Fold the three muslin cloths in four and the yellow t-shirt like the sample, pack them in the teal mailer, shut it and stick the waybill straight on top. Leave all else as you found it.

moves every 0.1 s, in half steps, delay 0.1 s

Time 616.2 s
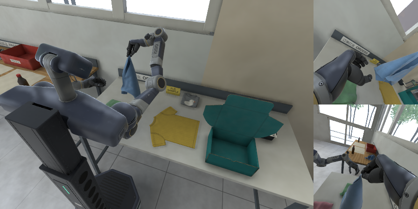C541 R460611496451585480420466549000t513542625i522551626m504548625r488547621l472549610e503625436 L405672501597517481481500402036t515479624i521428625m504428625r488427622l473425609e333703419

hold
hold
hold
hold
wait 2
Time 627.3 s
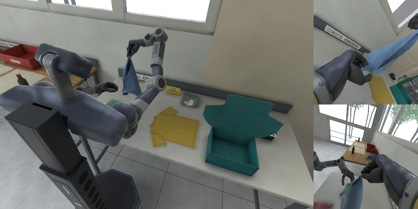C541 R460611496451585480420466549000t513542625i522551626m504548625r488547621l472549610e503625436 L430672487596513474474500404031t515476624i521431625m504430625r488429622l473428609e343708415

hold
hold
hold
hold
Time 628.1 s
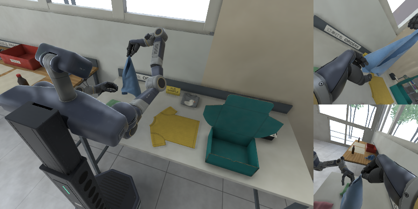C541 R460611496451585480420466549000t513542625i522551626m504548625r488547621l472549610e503625436 L430672487596513474474500404031t515476624i521431625m504430625r488429622l473428609e343708415

hold
hold
hold
hold
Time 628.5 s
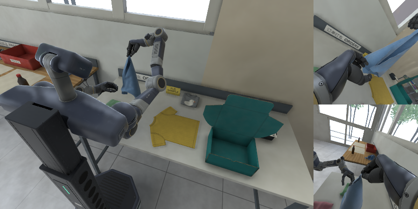C541 R460611496451585480420466549000t513542625i522551626m504548625r488547621l472549610e503625436 L430672487596513474474500404031t515476624i521431625m504430625r488429622l473428609e343708415

hold
hold
hold
hold
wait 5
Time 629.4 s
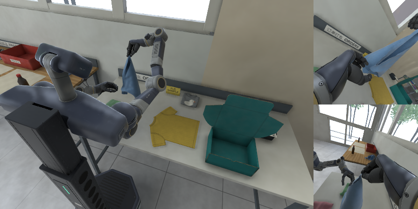C541 R460611496451585480420466549000t513542625i522551626m504548625r488547621l472549610e503625436 L430672487596513474474500404031t515476624i521431625m504430625r488429622l473428609e343708415

hold
hold
hold
hold
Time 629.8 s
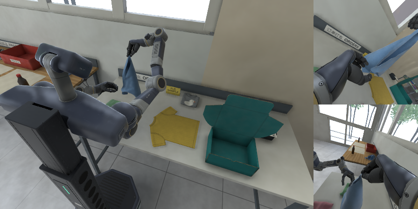C541 R460611496451585480420466549000t513542625i522551626m504548625r488547621l472549610e503625436 L430672487596513474474500404031t515476624i521431625m504430625r488429622l473428609e343708415

hold
hold
hold
hold
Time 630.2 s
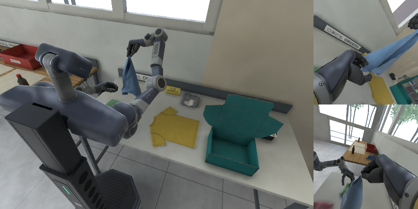C541 R460611496451585480420466549000t513542625i522551626m504548625r488547621l472549610e503625436 L430672487596513474474500404031t515476624i521431625m504430625r488429622l473428609e343708415

hold
hold
hold
hold
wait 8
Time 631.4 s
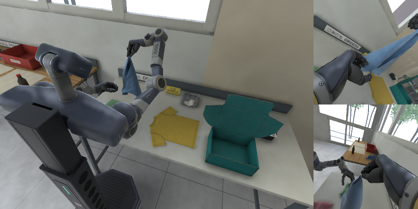C541 R460611496451585480420466549000t513542625i522551626m504548625r488547621l472549610e503625436 L430672487596513474474500404031t515476624i521431625m504430625r488429622l473428609e343708415

hold
hold
hold
hold
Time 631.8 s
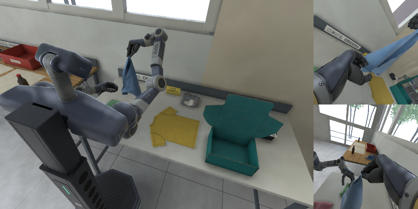C541 R460611496451585480420466549000t513542625i522551626m504548625r488547621l472549610e503625436 L430672487596513474474500404031t515476624i521431625m504430625r488429622l473428609e343708415

hold
hold
hold
hold
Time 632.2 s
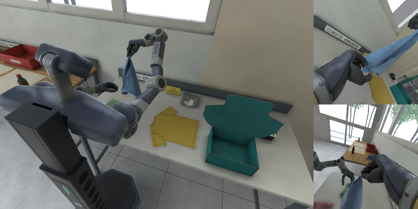C541 R460611496451585480420466549000t513542625i522551626m504548625r488547621l472549610e503625436 L430672487596513474474500404031t515476624i521431625m504430625r488429622l473428609e343708415

hold
hold
hold
hold
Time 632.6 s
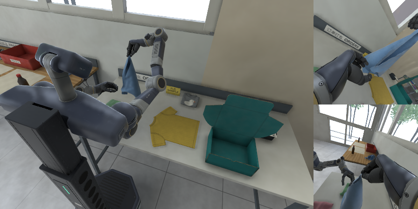C541 R460611496451585480420466549000t513542625i522551626m504548625r488547621l472549610e503625436 L430672487596513474474500404031t515476624i521431625m504430625r488429622l473428609e343708415

hold
hold
hold
hold
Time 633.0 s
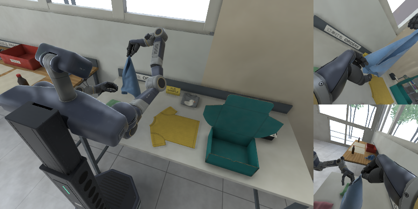C541 R460611496451585480420466549000t513542625i522551626m504548625r488547621l472549610e503625436 L430672487596513474474500404031t515476624i521431625m504430625r488429622l473428609e343708415

hold
hold
hold
hold
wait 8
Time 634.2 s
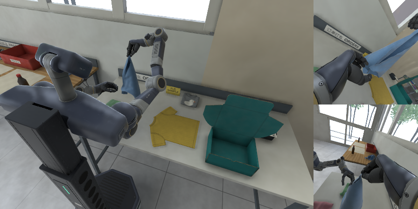C541 R460611496451585480420466549000t513542625i522551626m504548625r488547621l472549610e503625436 L430672487596513474474500404031t515476624i521431625m504430625r488429622l473428609e343708415

hold
hold
hold
hold
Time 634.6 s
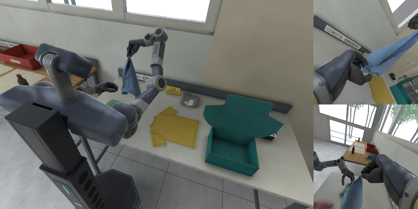C541 R460611496451585480420466549000t513542625i522551626m504548625r488547621l472549610e503625436 L430672487596513474474500404031t515476624i521431625m504430625r488429622l473428609e343708415

hold
hold
hold
hold
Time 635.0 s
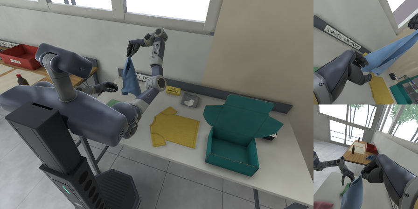C541 R460611496451585480420466549000t513542625i522551626m504548625r488547621l472549610e503625436 L430672487596513474474500404031t515476624i521431625m504430625r488429622l473428609e343708415

hold
hold
hold
hold
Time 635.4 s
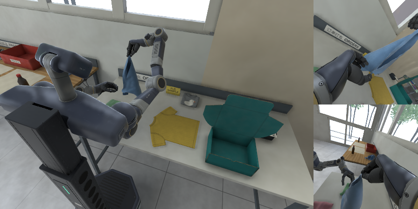C541 R460611496451585480420466549000t513542625i522551626m504548625r488547621l472549610e503625436 L430672487596513474474500404031t515476624i521431625m504430625r488429622l473428609e343708415

hold
hold
hold
hold
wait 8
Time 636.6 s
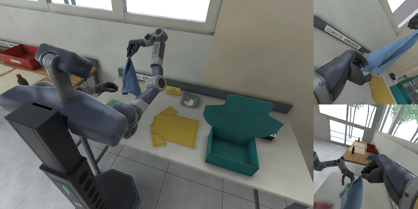C541 R460611496451585480420466549000t513542625i522551626m504548625r488547621l472549610e503625436 L430672487596513474474500404031t515476624i521431625m504430625r488429622l473428609e343708415

hold
hold
hold
hold
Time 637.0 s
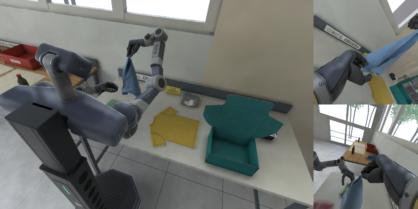C541 R460611496451585480420466549000t513542625i522551626m504548625r488547621l472549610e503625436 L430672487596513474474500404031t515476624i521431625m504430625r488429622l473428609e343708415

hold
hold
hold
hold
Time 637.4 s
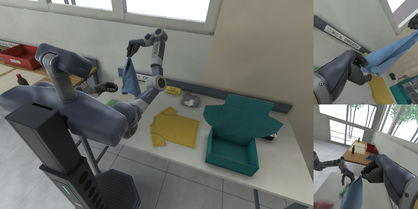C541 R460611496451585480420466549000t513542625i522551626m504548625r488547621l472549610e503625436 L430672487596513474474500404031t515476624i521431625m504430625r488429622l473428609e343708415

hold
hold
hold
hold
